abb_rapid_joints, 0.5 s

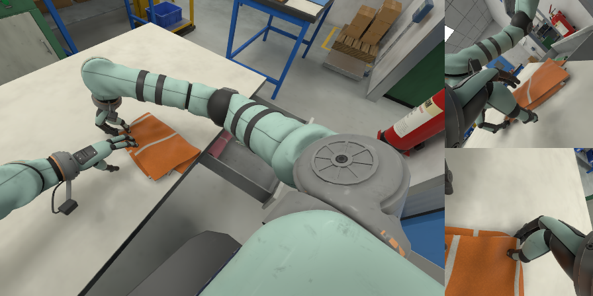R joints 68 30 -45 73 89 -102 25, 581 -110 817, -21 -34 -92, 58 71 -40, 20, tips 13 21 104, 17 54 105, 3 53 105. L joints 68 41 -71 97 114 -21 -40, 471 -73 851, 7 -52 -85, -10 84 -53, 70, tips 13 2 104, 18 -81 105, 3 -80 105. Torso joints 200. Base. Head -43 49. Camera 142 -53 1307, 34 -45 -83, -67 -73 12
T_ROB_R: MoveAbsJ [67.6,30.4,-44.7,73.5,89.3,-102.0,24.8], vmax, fine, tool0;
T_ROB_R: g_MoveTo 19.7;
T_ROB_R: Set_thumb [12.8,21.0,104.2];
T_ROB_R: Set_index [17.4,53.9,105.1];
T_ROB_R: Set_middle [3.4,52.8,105.2];
T_ROB_L: MoveAbsJ [67.8,40.7,-71.1,97.4,114.2,-20.8,-40.1], vmax, fine, tool0;
T_ROB_L: g_MoveTo 69.8;
T_ROB_L: Set_thumb [12.6,2.0,104.4];
T_ROB_L: Set_index [17.6,-80.6,105.2];
T_ROB_L: Set_middle [3.4,-80.2,105.1];
Set_torso [199.5];
Set_base [0.0,0.0,0.0];
Set_head [-43.0,48.8];

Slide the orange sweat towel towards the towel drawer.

T_ROB_R: MoveAbsJ [70.9,28.4,-47.3,68.4,93.2,-108.5,27.2], vmax, fine, tool0;
T_ROB_R: g_MoveTo 5.4;
T_ROB_R: Set_thumb [12.7,27.8,104.3];
T_ROB_R: Set_index [17.4,45.7,105.3];
T_ROB_R: Set_middle [3.4,43.5,105.3];
T_ROB_L: MoveAbsJ [67.8,40.7,-71.1,97.4,114.2,-20.7,-40.1], vmax, fine, tool0;
T_ROB_L: g_MoveTo 69.2;
T_ROB_L: Set_thumb [12.7,1.6,104.3];
T_ROB_L: Set_index [17.5,-80.1,105.0];
T_ROB_L: Set_middle [3.4,-80.4,105.1];
Set_base [0.1,0.2,0.0];
Set_head [-42.9,48.8];
